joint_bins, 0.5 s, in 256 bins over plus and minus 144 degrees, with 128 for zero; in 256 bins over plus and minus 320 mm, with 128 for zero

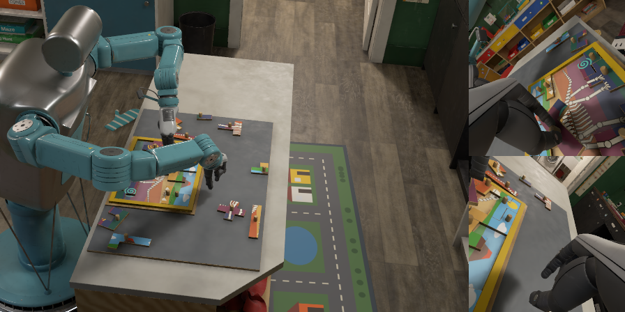R joints 124 33 -112 85 122 -43 -30, 629 -90 74, -1 1 -100, 35 94 1, 13, tips 15 27 125, 15 67 125, 6 43 74. L joints 109 39 -86 126 80 -58 17, 461 31 84, 0 1 -100, -31 95 1, 2, tips 15 -33 124, 16 -56 125, 7 -44 69. Torso joints 96. Base. Camera 766 -1509 1271, -4 79 -61, 99 10 6

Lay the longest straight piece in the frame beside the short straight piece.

124 122 129 102 131 124 127 35 128 128 128 128 128 128 128 128 128 127 106 128 113 138 128 108 1 128 128 128 128 128 128 128 128 128 128 128 128 128
